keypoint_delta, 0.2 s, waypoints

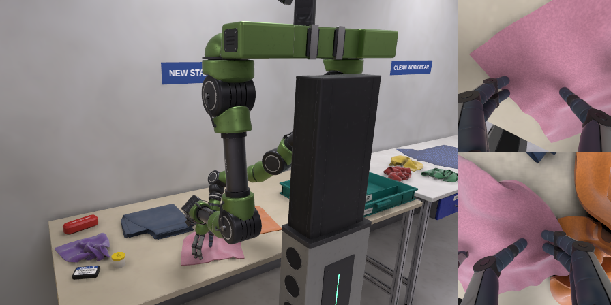R -66 786 1407, 0 100 0, 21 0 98, 23, tips 0 -20 145, 12 19 147, -12 19 147. L -102 786 1235, 0 100 0, 46 0 89, 79, tips 0 49 145, 12 -48 147, -12 -47 147. Base. Camera 815, 0 28 96, 100 0 0

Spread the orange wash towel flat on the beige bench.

R505511496497500496504500503t500500501i500500499m500501500 L494512498508499502493499500t500500500i500499500m500500500 B500500500
